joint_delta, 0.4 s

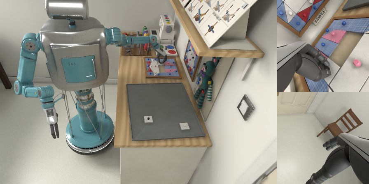R joints 12 26 -26 128 5 -88 36, 422 -185 46, 0 0 -100, 100 0 0, 96, tips 15 -12 123, 21 106 124, 4 106 125. L joints -49 14 88 77 78 -57 -38, -114 703 33, 0 1 -100, -54 -84 -1, 7, tips 15 -34 124, 24 -56 126, 7 -56 125. Torso joints 313. Base. Camera 1211 4 986, -69 26 -67, 30 95 6

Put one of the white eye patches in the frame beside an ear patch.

L500500500501499500502506t500502500i500497500m500496500 B500500500
